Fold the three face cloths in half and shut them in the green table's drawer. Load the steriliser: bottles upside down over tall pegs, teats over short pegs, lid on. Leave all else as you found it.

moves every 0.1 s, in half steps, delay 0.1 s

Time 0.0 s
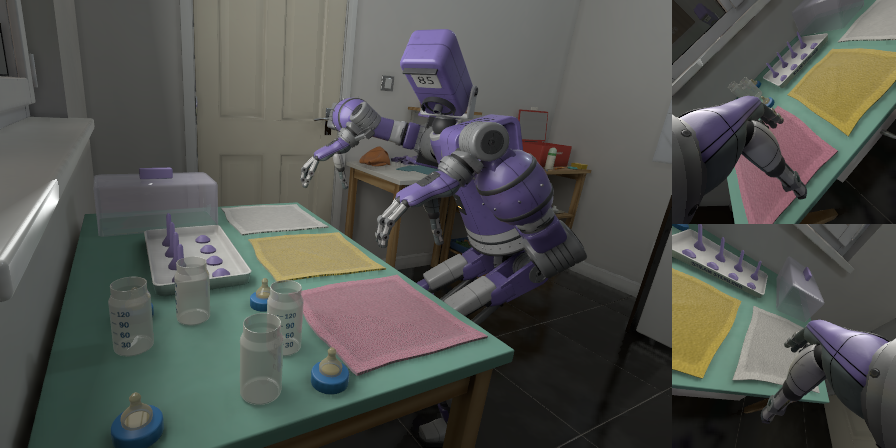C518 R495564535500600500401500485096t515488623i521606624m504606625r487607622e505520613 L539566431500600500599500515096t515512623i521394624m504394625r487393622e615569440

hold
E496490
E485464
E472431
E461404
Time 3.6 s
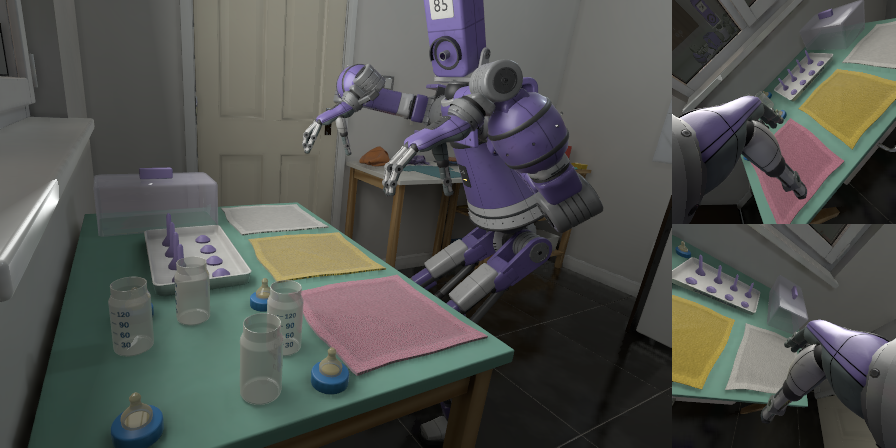C518 R495540535500600500401500484096t515488623i521606624m504606625r487607622e509499614 L541541430500600500599499516096t515512623i521394624m504394625r487393622e616544440

B481474542
B478469549
B477467552
B478467553
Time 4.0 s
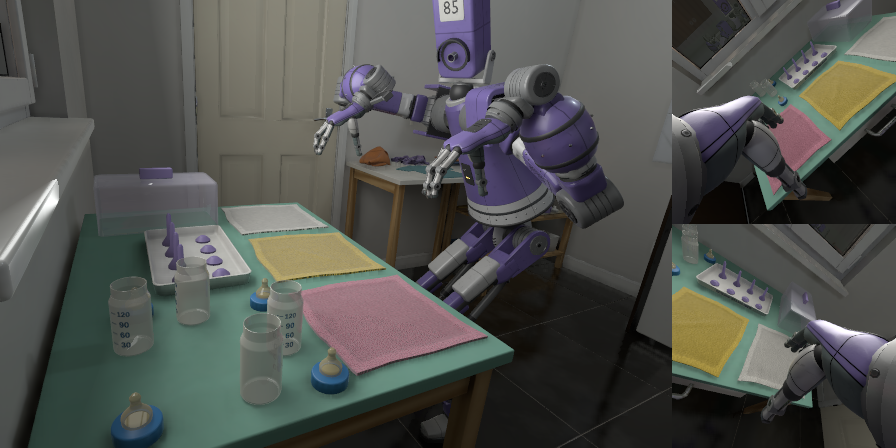C518 R505539533500600500404500473096t515488623i521606624m504606625r487607622e508499613 L562541435500600500596500527096t515512623i521394624m504394625r487393622e636544453

B479469550
B480472547
B484478537
B489484526
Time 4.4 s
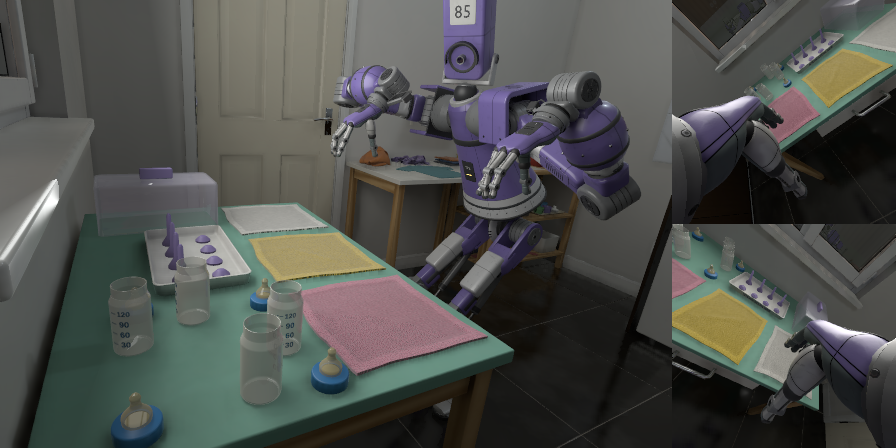C518 R517539533500600500409500458096t515488623i521606624m504606625r487607622e508499611 L588540444500600500591500542096t515512623i521394624m504394625r487393622e659544473

B494491514
hold
hold
hold
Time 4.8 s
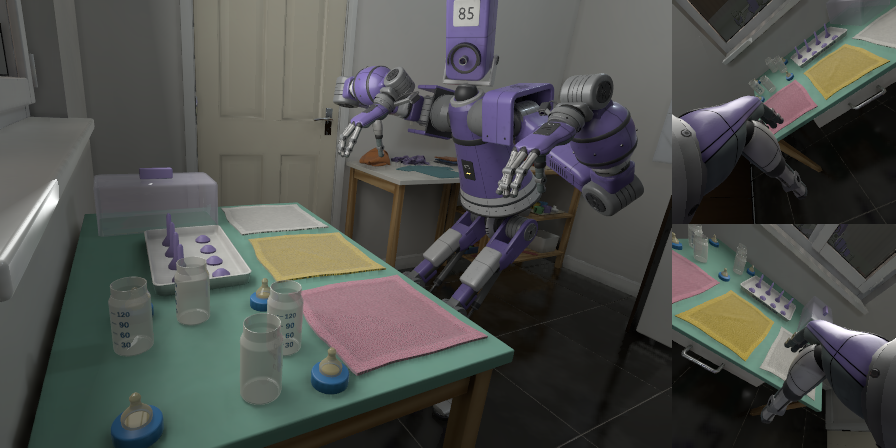C518 R521539533500600500411500454096t515488623i521606624m504606625r487607622e508499611 L597540448500600500589500546096t515512623i521394624m504394625r487393622e666544481

hold
hold
hold
hold
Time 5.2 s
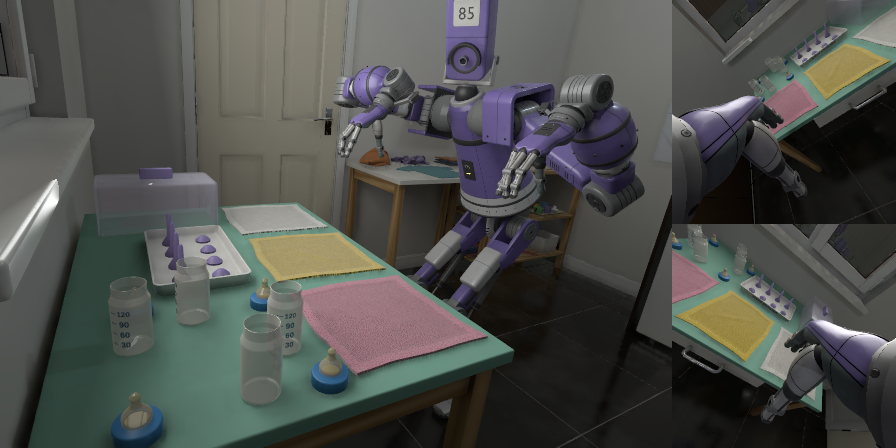C518 R520539532500600500411500454096t515488623i521606624m504606625r487607622e508499611 L597541448500600500589500546096t515512623i521394624m504394625r487393622e665544480

E492507
E468525
E438550
E416567
E413569
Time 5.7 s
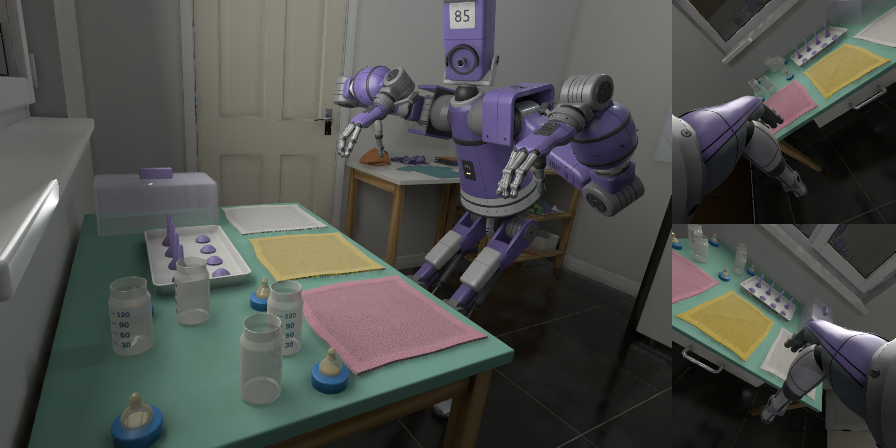C518 R520539532500600500411500454096t515488623i521606624m504606625r487607622e508499611 L597541448500600500589500546096t515512623i521394624m504394625r487393622e666544480

E435552
hold
hold
hold
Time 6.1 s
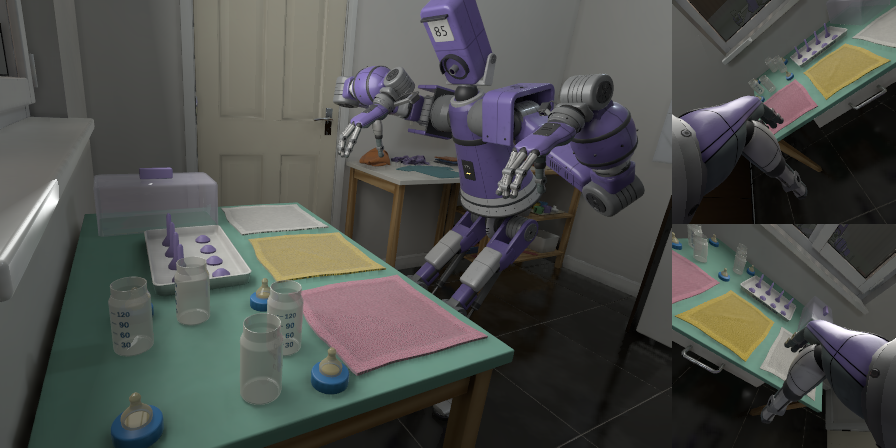C518 R520539532500600500411500454096t515488623i521606624m504606625r487607622e508499611 L597541448500600500589500546096t515512623i521394624m504394625r487393622e666544480

hold
hold
hold
R497502501 L497504501499500502500m500501500r500501500
R485508509t500503501i500498501m500499500r500498500 L484524506496500507500t500498500i500501500r500503500
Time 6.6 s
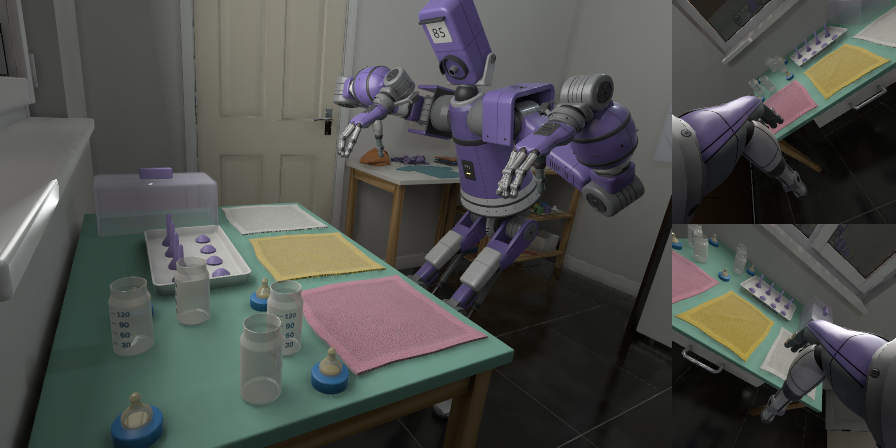C518 R520539532500600500411500454096t515488623i521606624m504606625r487607622e508499611 L596541448500600500589500546096t515512623i521394624m504394625r487393622e666544480

R469514518t500509502i500495501m500497500r500496500 L470548514493500515500t500491502i500505501m500503500r500506500
R456518524t500503501i500497501m500496500 L461560520490500520500t500496501i500504501m500505500r500504500
R448522529t500509502i500495501m500495500r500495500 L458564521488500523500t500494501i500507501m500505500r500505500
R447522530t500501500i500498500m500498500r500498500 L457564523487498525500t500496500i500506500m500505500r500505500
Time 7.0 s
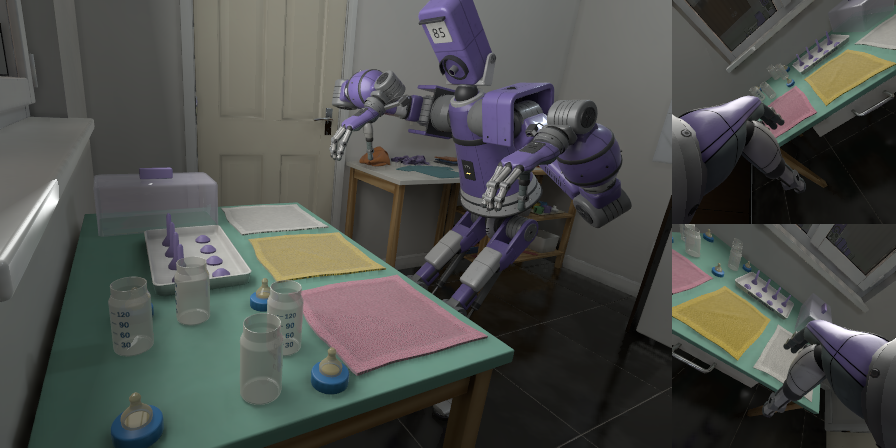C518 R513543536500600500411500454094t515493625i521602625m504603625r488603622e507501617 L589551450489599494588513546093t515506624i521399625m504398625r488398622e666553487

R447522530t500503500i500495500m500495500r500495500 L456568524487498525500t500495500m500505500r500505500
R448524529i500499500m500498500 L456566524488500523500t500496500i500504500m500505500r500505500
R447524530t500511501i500494501m500496500r500494500 L456568529487500525500t500496500i500505500m500507500r500505500
R447522530t500502500i500497500m500496500r500497500 L457566534486500526500t500496500i500505500r500505500
